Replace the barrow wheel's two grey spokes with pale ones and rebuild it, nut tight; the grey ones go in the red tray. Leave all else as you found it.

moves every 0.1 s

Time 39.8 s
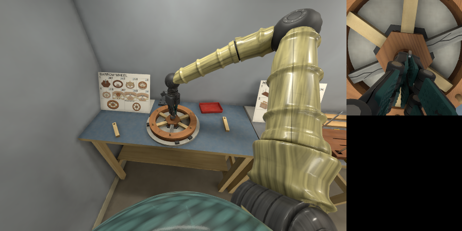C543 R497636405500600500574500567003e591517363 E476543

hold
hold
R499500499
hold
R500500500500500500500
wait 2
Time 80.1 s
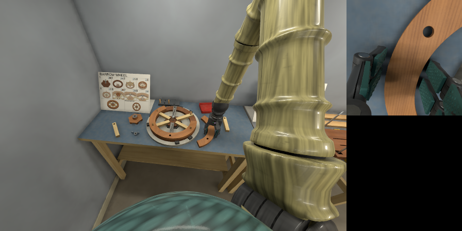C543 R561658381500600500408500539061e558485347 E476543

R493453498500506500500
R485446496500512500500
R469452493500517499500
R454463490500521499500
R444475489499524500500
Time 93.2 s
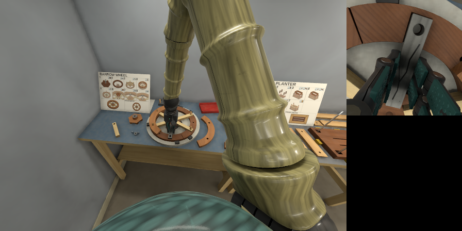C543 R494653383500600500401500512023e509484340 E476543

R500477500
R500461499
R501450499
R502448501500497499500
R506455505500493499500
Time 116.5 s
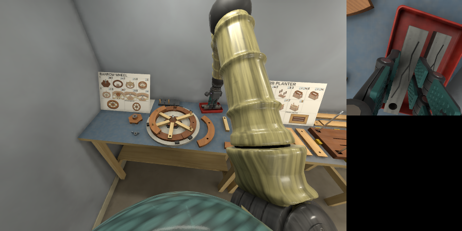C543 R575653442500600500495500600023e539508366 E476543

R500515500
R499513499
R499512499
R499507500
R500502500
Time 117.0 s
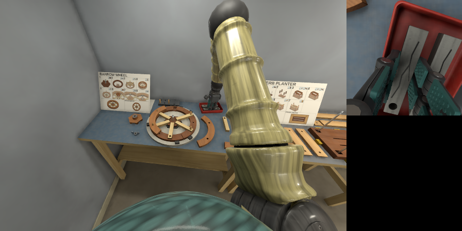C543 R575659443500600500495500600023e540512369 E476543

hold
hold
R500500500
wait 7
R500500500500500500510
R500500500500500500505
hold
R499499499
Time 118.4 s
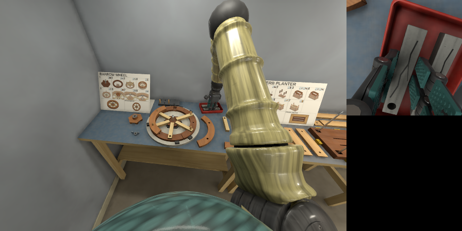C543 R575659443500600500495500600028e540512369 E476543

hold
hold
hold
R500484500
R500468499500498500500
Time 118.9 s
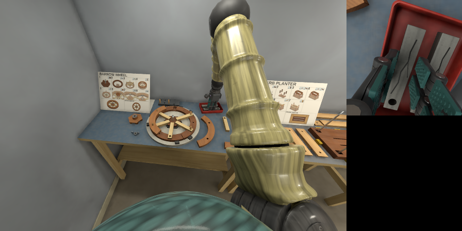C543 R575654442500600500494500600028e540510367 E476543

R502458493500490500500
R506459483500479500514
R515469467500467500500
R523481451499457500500
R526491442499452500500
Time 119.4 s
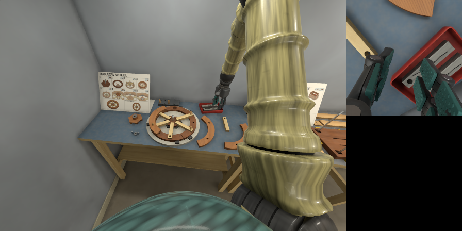C543 R583638426500600501442500581042e552491354 E476543

R525497440499450500500
R524504442499451500500
R522510448499455500500
R515517466499467500500
R507521484499480500500
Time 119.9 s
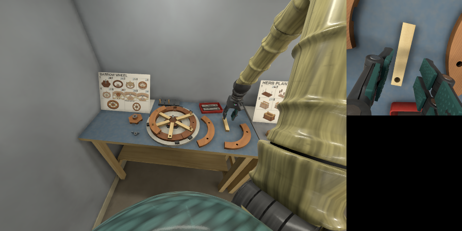C543 R593643402499600501402499518042e580482339 E476543

R501515496499490499500
hold
hold
hold
R500500499
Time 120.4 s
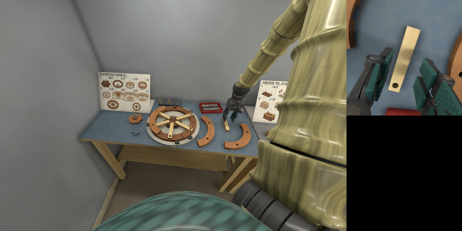C543 R594645401500600500401500512042e582484341 E476543

hold
hold
R499500500
hold
hold
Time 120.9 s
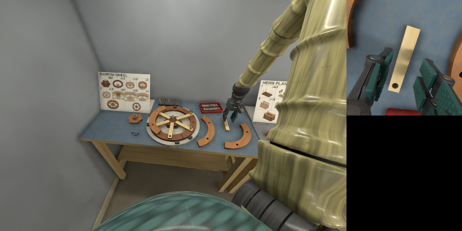C543 R593646401500600500401500513042e582484341 E476543

hold
R500500499
R500505499
R500515500
R501522501
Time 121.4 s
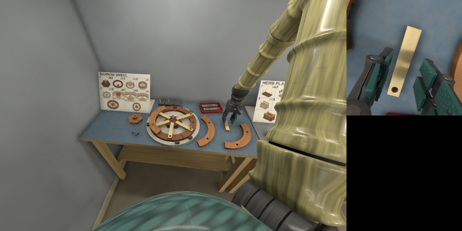C543 R594650401500600500401500513042e582486343 E476543

R501524501
R500521500
R499515500
R499509499
R499504499
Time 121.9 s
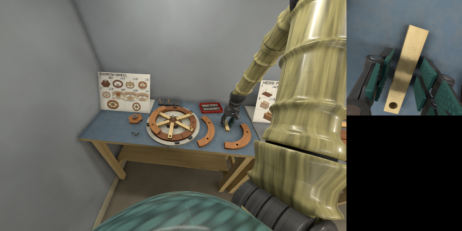C543 R594659401500600500401500513042e583493349 E476543

hold
hold
R500500500500500500460
R500500500500500500460
R500500499500500500460
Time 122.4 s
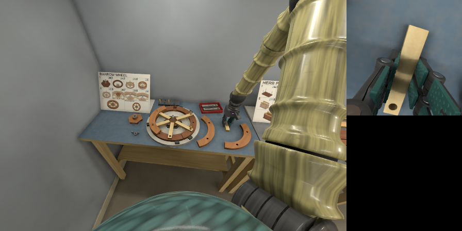C543 R594660401500600500401500513023e583494349 E476543

hold
hold
R499499500
hold
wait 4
R500498499
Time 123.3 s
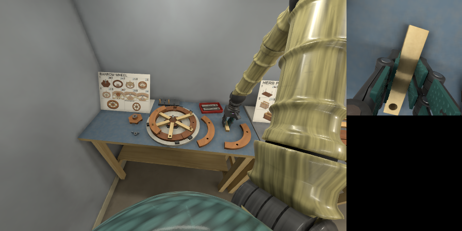C543 R594660401500600500401500513023e583494349 E476543

hold
hold
hold
R499490500
R499477500
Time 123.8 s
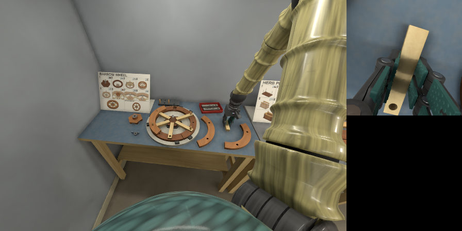C543 R594657401500600500401500513023e583492347 E476543

R499462499
R495452500
R482449504500500500500
R467455508
R453466512e469481488
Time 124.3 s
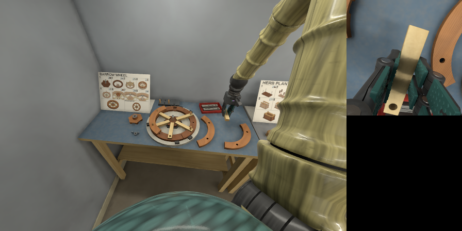C543 R584633404500600500401500513023e575478335 E476543

R445476515
R442484516
R441489516
R440492516
R439495515
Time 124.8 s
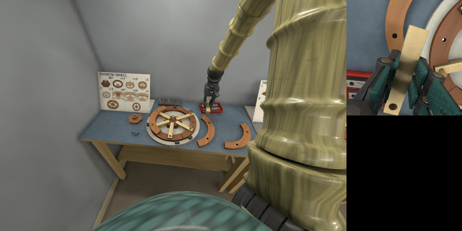C543 R552625412501600500401501513023e554474336 E476543

R439497515
R439499516
R439500516
R439500517
R440500516
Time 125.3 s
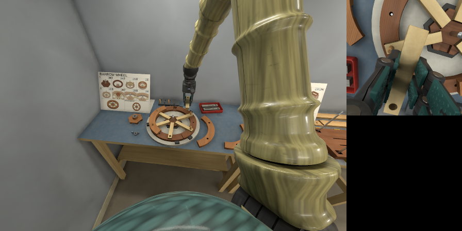C543 R519625421500600499401501513023e532478340 E476543

R441503515
R450510513
R463520510
R480534506
R494543502
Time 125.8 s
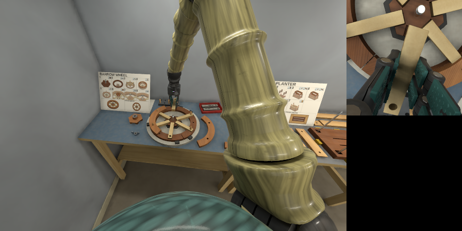C543 R499636426500600499401500512023e517488347 E476543

R501539500
R502527500
R501513499
R500504499
hold
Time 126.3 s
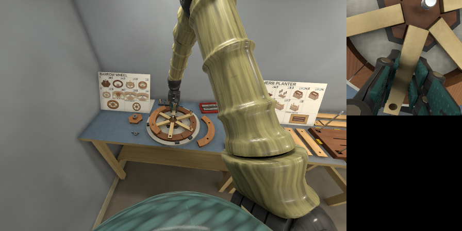C543 R499647426500600500401500513023e516495353 E476543

hold
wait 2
R500501500502500499500
R500502502504500499500
R499504501503500499500
R499505500
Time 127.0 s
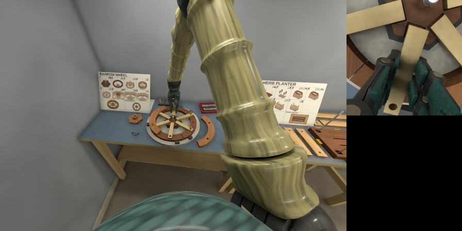C543 R499648427501600503401500513023e514495353 E476543

R500506500
R500505500
R500505499
R500505499
R500505500
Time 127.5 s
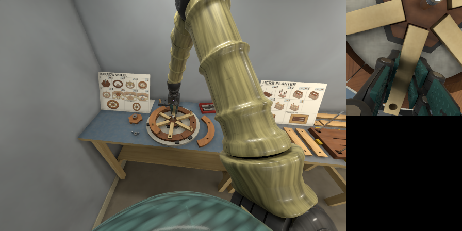C543 R499651427501600504401501513023e513497354 E476543

R500505500
R500506500
R499506499
R500499500
R500499499
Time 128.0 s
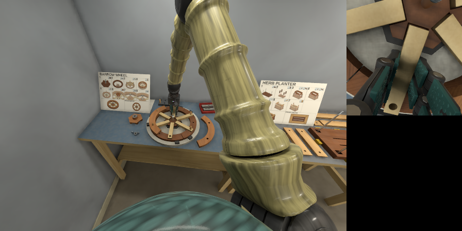C543 R499653427501600503401501512023e513498355 E476543

hold
hold
hold
hold
hold
R499501500
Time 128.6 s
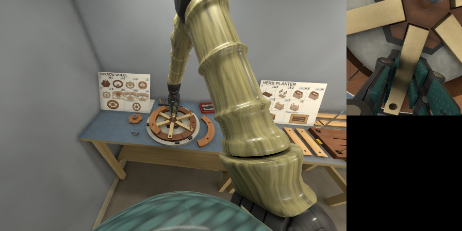C543 R499653427501600504401501513023e513498355 E476543

R499504500
R499505500
R500500500500500500500
R500499500501500500500
hold
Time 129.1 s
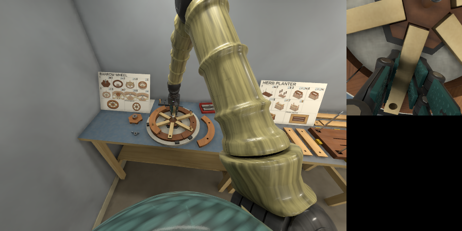C543 R499653427501600503401501512023e513498355 E476543

hold
hold
hold
R499500500500500500511
R499500499501501500500
hold
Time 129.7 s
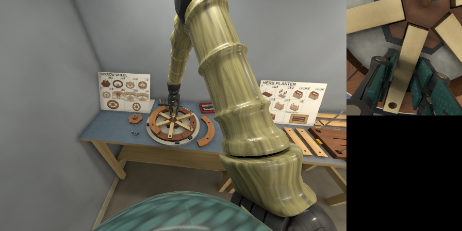C543 R499653427501600504401500513034e513498355 E476543

R500499500
hold
hold
hold
R500485499
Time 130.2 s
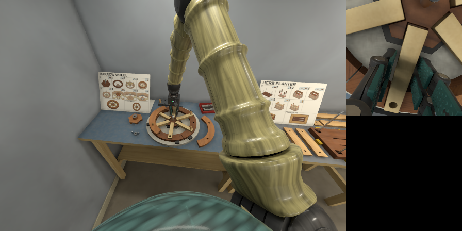C543 R499653427501600504401500513034e513498355 E476543

R501470499
R507464495500502500500
R516469490500505500530
R532480482499507500500
R547490474499509500500
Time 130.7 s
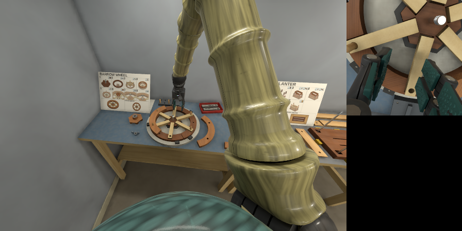C543 R510638421501600504402500521060e518486346 E476543

R554496469499510501500
R556498468499510501500
R555500468499511500500
R554500469499511500500
R555500469499511500500
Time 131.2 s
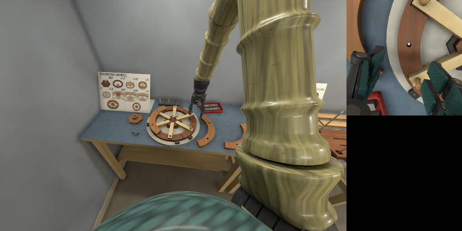C543 R540637404500600503408499540064e536477340 E476543

R556500468499512500500
R555500469499512499500
R555499469499512499500
R555499468499511500500
R555500468499511500500
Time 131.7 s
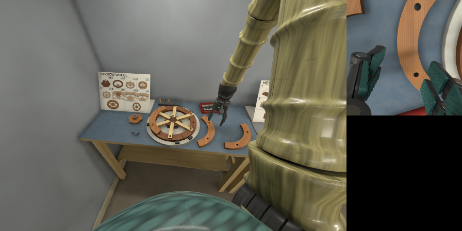C543 R570637387499600502419498559064e555472333 E476543

R556500469499511499500
R555500470499511499500
R555500469499511499500
R555501469499511499500
R553507470499510499500
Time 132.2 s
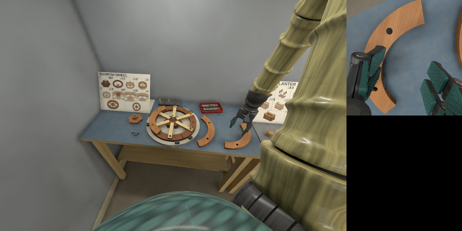C543 R599638370499600501433499574064e574470326 E476543

R547514474499509499500
R530520484499506499500
R514521493500504499500
R504514499
hold
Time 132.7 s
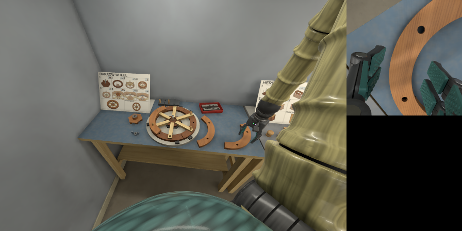C543 R610647364499600500440499580064e587476327 E476543

hold
hold
R500510500
R500521500499500500500
R500526500
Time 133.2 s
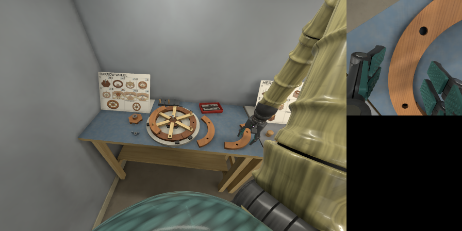C543 R610652364500600499440500580064e588479331 E476543

R500523500
R499517499
R499512499
R499507500
hold
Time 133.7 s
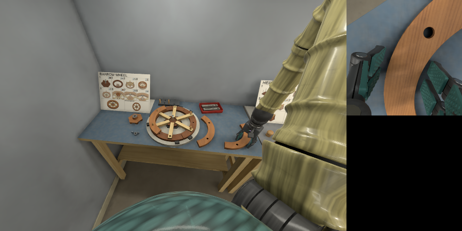C543 R610660364500600499440500580064e592486337 E476543

R500500500
R500499499500500500460
R500500499500500500460
R500500500500500500460
R499500500500500500490
